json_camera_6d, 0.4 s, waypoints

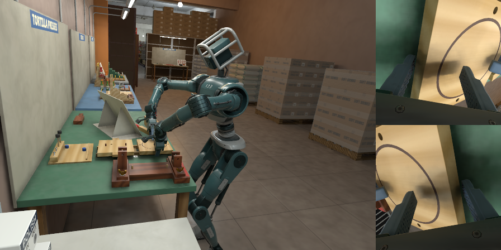R -223 95 1514, 10 95 -29, -28 31 91, 65. L -180 139 1380, -23 60 77, -18 -80 57, 64. Base. Camera 1387, 8 -95 -29
{"right": {"position": [-0.223, 0.095, 1.514], "rotation": [-0.955, 0.014, -0.295, -0.276, 0.310, 0.910], "gripper": 0.065}, "left": {"position": [-0.180, 0.139, 1.380], "rotation": [-0.956, 0.007, -0.293, -0.180, -0.803, 0.568], "gripper": 0.064}, "base": [0.000, 0.000, 0.000]}

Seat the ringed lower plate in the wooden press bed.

{"right": {"position": [-0.221, 0.102, 1.508], "rotation": [-0.955, 0.012, -0.297, -0.279, 0.313, 0.908], "gripper": 0.055}, "left": {"position": [-0.182, 0.142, 1.389], "rotation": [-0.956, 0.006, -0.293, -0.178, -0.807, 0.563], "gripper": 0.055}, "base": [0.000, 0.000, 0.000]}
